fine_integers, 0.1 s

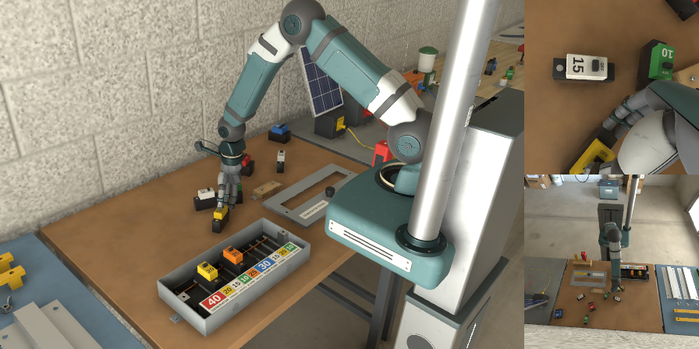R 526 124 852, -27 54 -80, 36 -71 -60, 43, tips 15 17 124, 21 75 126, 4 76 125. Base. Camera -295 839 1588, 59 -63 -50, -72 -69 2
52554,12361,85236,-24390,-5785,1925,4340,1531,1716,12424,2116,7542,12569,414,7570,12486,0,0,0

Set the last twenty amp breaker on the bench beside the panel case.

51712,12563,85225,-24231,-6535,2177,2761,1581,2394,12316,2116,7042,12469,386,7356,12426,-2,0,3
